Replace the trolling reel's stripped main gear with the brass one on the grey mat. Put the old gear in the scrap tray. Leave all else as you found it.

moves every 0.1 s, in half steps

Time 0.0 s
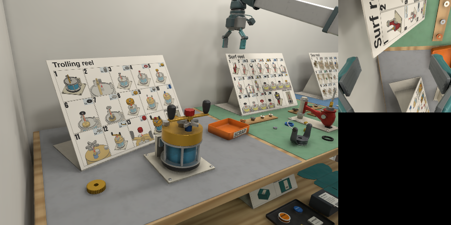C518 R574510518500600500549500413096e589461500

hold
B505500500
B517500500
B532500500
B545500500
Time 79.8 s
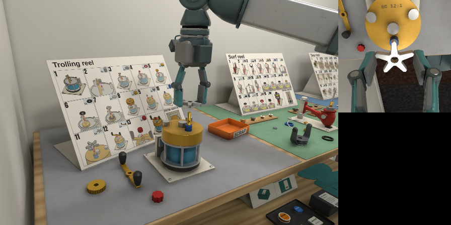C518 R514534382500600500592500538055e537483374

R509496549500632500500
R514498564500632500500
R515500572500632500500
R516502576500634498500
R514516578500634498500
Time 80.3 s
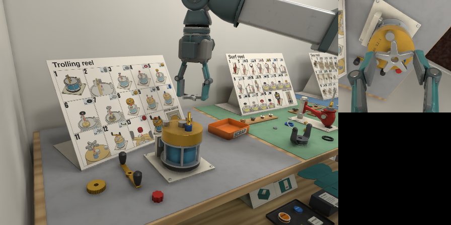C518 R517533395500600500583500444055e539483386

R516534578500634500500
R516562578502632500500
R516586578502632500500
R516600578500634500500
R514608578500634500500
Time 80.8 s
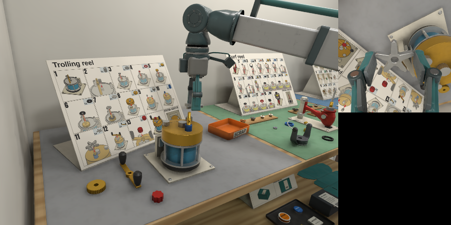C518 R520547412500600500497500400055e542495401

R516608578500632500500
R515608574502628500500
R514600564502610500500
R511588549500588500500
R507570533500558500500
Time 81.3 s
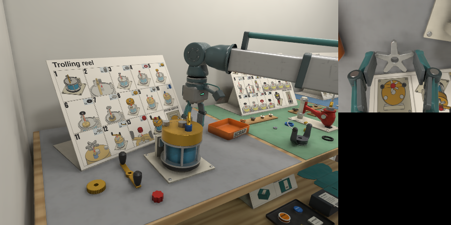C518 R523570427500600500421500439055e544514414

R502554516500532500500
R501538506
R502528502
R502518500
R500512500
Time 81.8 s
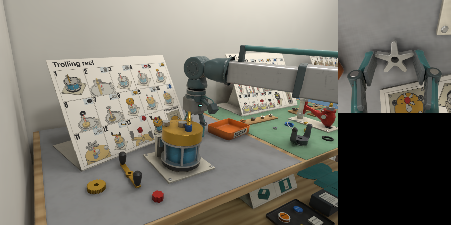C518 R524579429500600500413500451055e545522416

hold
R500504500500500500512
hold
hold
hold
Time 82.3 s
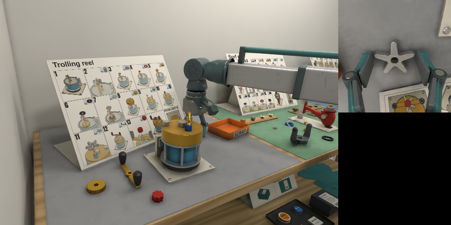C518 R524580429500600500413500451067e545523416

hold
hold
R500492500
R500482500
R500464500
R500448500500500500463
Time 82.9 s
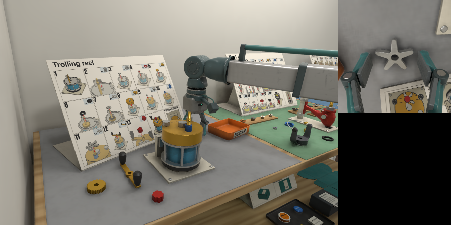C518 R524578429500600500413500451067e545520416

R499426494
R496410483
R492400461
R488400438
R484406418
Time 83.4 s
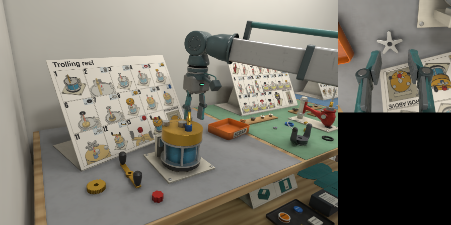C518 R523558423500600500413500451033e544504411

R481410408
R480414401
R480418399
R479422395
R479430393
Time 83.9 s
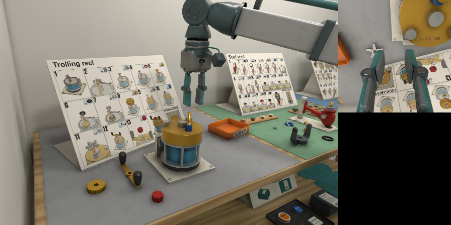C518 R518539402500600500413500451030e540488392

R479454391
R480478397
R484508418
R488530444
R493550471
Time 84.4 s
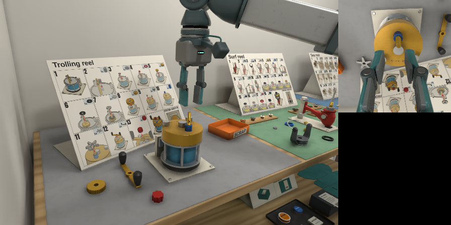C518 R514535383500600500413500451030e537484375

R497564488
R500562496
R500552500
R500536500
R500526500
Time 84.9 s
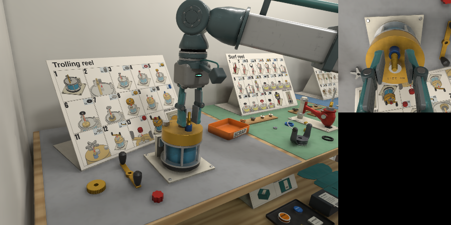C518 R514547381500600500413500451030e537495374

R500518500
R500514500
hold
hold
hold
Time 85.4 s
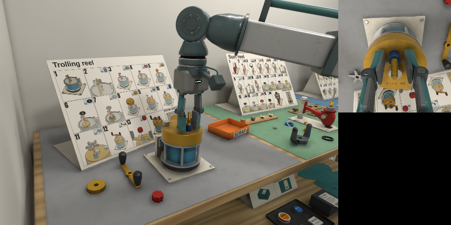C518 R514550381500600500413500451030e537497374

R500500500500500500480
hold
hold
hold
hold
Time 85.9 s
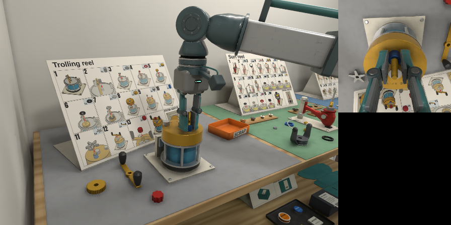C518 R514550381500600500413500451017e537497374

hold
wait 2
R500494500
R500484500
R500468500
R500452500
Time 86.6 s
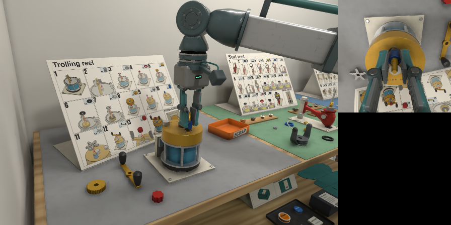C518 R514546381500600500413500451017e537495374

R500442500
R500436500
R500434500
R502440500
R515460495
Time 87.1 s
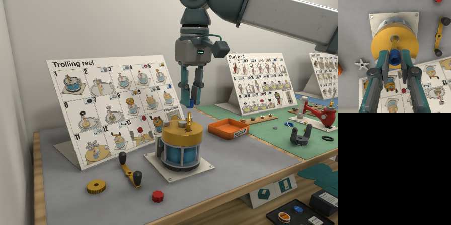C518 R514533381500600500413500451017e537483374

R531486491
R558520484
R579548478
R591572475
R593584475
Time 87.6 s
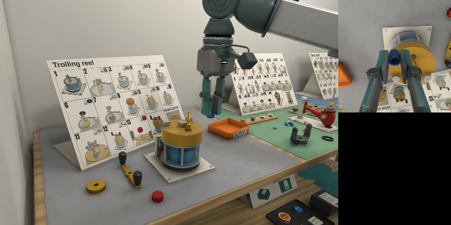C518 R528540377500600500413500451017e549488370

R581594478
R564598482
R539604490
R519604496
R506596499
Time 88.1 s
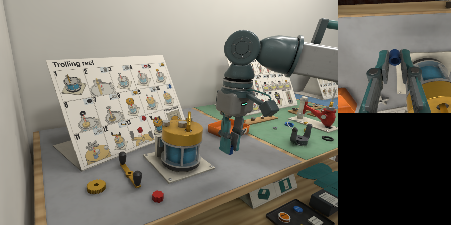C518 R539562374500600500413500451017e562507366

R502584498
R500566500
R500550500
R500536500
R500526500
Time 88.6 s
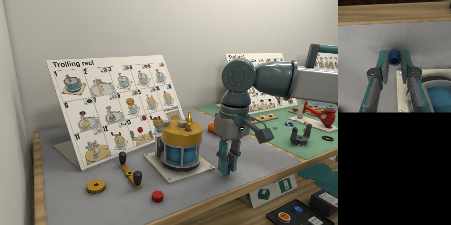C518 R539575374500600500413500451017e563519366

R500518500
R500512500
R500508500
R500504500500500500513
hold
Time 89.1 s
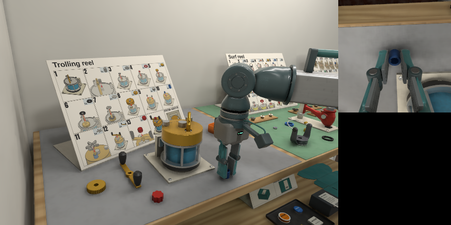C518 R539577374500600500413500451021e563521366

hold
hold
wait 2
R500492500
R500482500
R500462500
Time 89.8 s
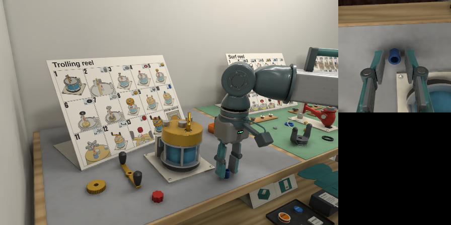C518 R539576374500600500413500451030e563520366

R500442500
R500418500
R500402500502500500496
R498392500500502500500
R492390503500510500500
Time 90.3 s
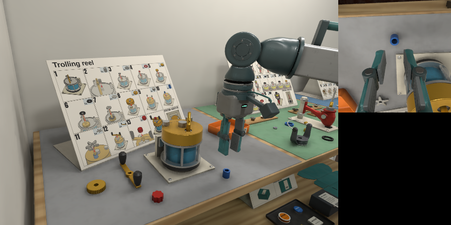C518 R539559374500600500413500451026e563505366

R469390511500532500500
R444392520500558500500
R413400529500588500500
R392416535500610500500
R379446540500624500500
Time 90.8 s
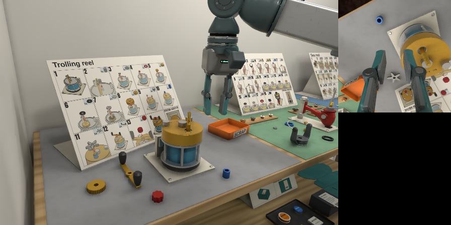C518 R526536378500600500400500496026e549486371

R375476541500630500500
R383502540500634500500
R398520536500634500500
R427546525500634500500
R456564516500630500500
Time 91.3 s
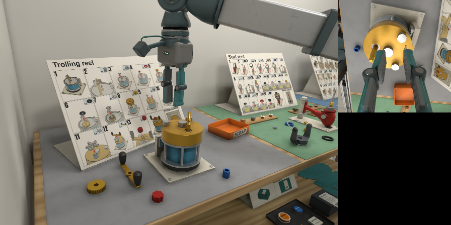C518 R503536387501600500442500581026e525485379

R481566506500616502500
R494556501502596502500
R500542500502564502500
R500532500500534500500
R500522500500514500500
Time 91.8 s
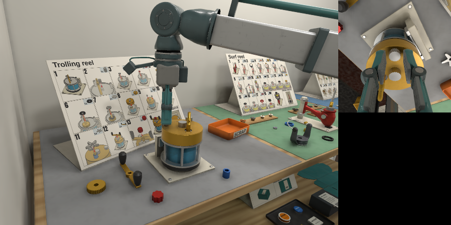C518 R500548387500600500502500600026e523495379

R500514500
R500508500
hold
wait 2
R500500500500500500484
hold
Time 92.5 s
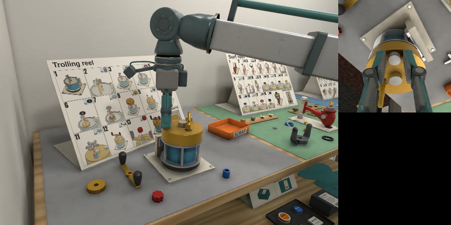C518 R500550387500600500504500600026e523497379

hold
hold
hold
hold
hold
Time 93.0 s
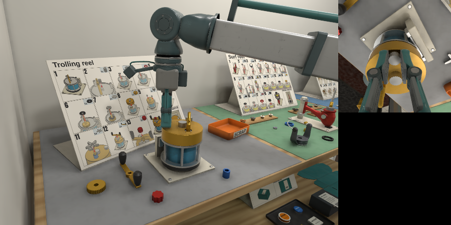C518 R500550387500600500504500600016e524497379

hold
R500500500500492500500
R500500500500456500500
R500500500500412500500
R500500500500380500500
R500500500500368500500
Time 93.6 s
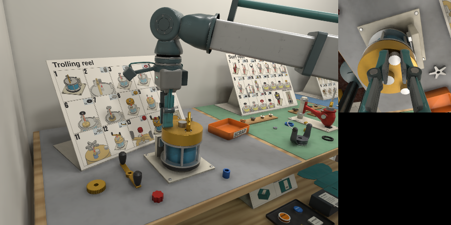C518 R500550387500600500463500593016e524497379

R500500500500366500500
R500500500500366500500
R500500500500366500500
R500500500500366500500
R500500500500364500500
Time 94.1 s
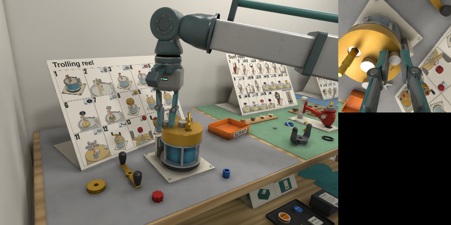C518 R500550387500600500402500519016e524497379

R500500500500364500500
R500500500500364500500
R500500500500366500500
R500500500500366500500
R500500500500364500500
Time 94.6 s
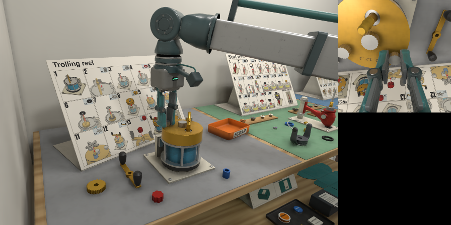C518 R500550387500600500432500427016e524497380

R500500500500364500500
R500500500500364500500
R500500500500366500500
R500500500500366500500
R500500500500364500500
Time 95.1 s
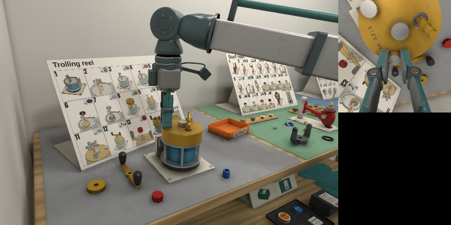C518 R500550387500600500526500403016e524497380

R500500500500364500500
R500500500500364500500
R500500500500366500500
R500500500500366500500
R500500500500364500500
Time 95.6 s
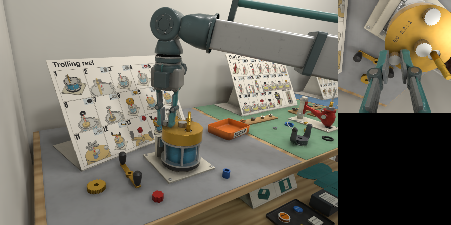C518 R500550387500600500596500471016e524497380

R500500500500364500500
R500500500500364500500
R500500500500366500500
R500500500500372500500
R500500500500404500500
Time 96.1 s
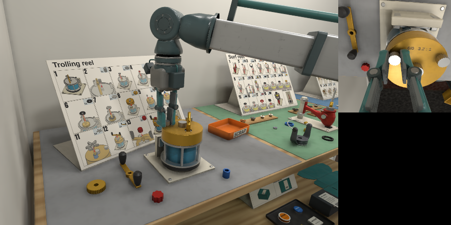C518 R500550387500600500576500565016e523497380

R500500500500442500510
R500500500500474500500
hold
hold
R500500500500508500500
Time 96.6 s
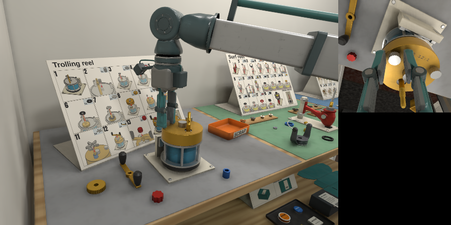C518 R500550387500600500556500583027e523497380

R500500500500546500500
R500500500500588500500
R500500500500620500500
R500500500500632500500
R500500500500636500500
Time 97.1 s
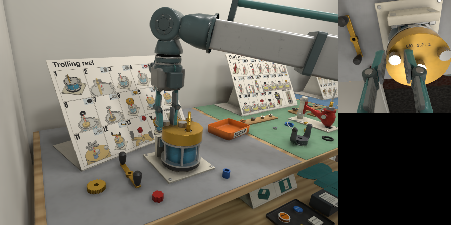C518 R500550387500600500594500534027e523497380

R500500500500636500500
R500500500500636500500
R500500500500636500500
R500500500500636500500
R500500500500636500500
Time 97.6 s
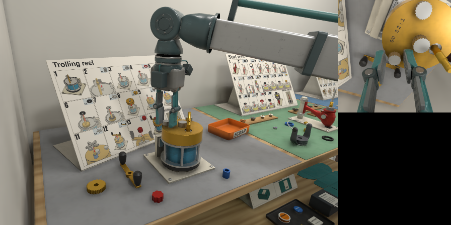C518 R500550387500600500578500438027e524497380

R500500500500636500500
R500500500500636500500
R500500500500636500500
R500500500500636500500
R500500500500636500500
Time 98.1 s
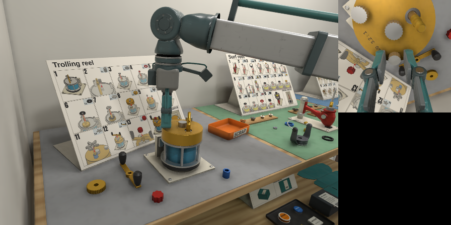C518 R500550387500600500488500401027e524497379

R500500500500636500500
R500500500500636500500
R500500500500636500500
R500500500498636500500
R500500500498636500500
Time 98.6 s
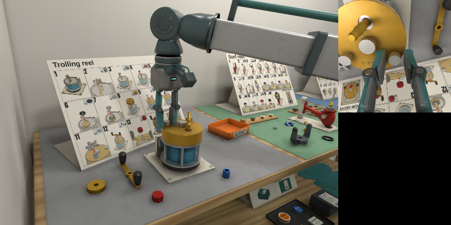C518 R500550387500600500409500458027e524497379

R500500500500636500500
R500500500500636500500
R500500500500636500500
R500500500500636500500
R500500500500636500500
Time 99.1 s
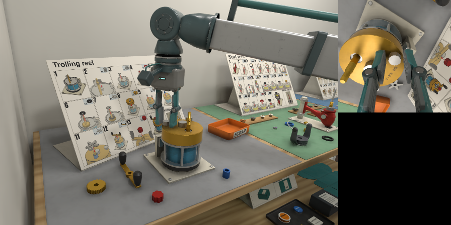C518 R500550387500600500417500555027e523497380

R500500500500636500500
R500500500500636500500
R500500500500628500500
R500500500500590500500
R500500500500548500500
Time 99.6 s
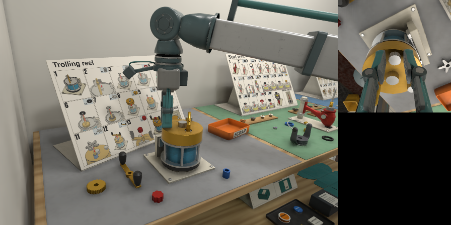C518 R500550387500600500496500600027e524497380

hold
hold
hold
hold
R500500500500498500483
hold
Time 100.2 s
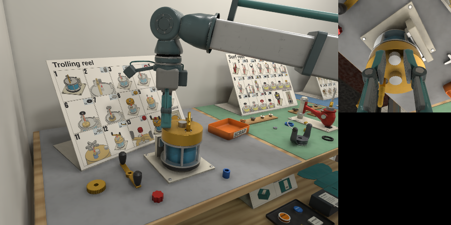C518 R500550387500600500503500600027e524497380

R500500500500500500500
hold
hold
hold
hold
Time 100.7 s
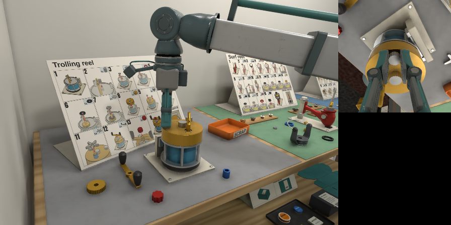C518 R500550387500600500503500600016e524497380

hold
R500500500500476500500
R500500500500432500500
R500500500500394500500
R500500500500374500500
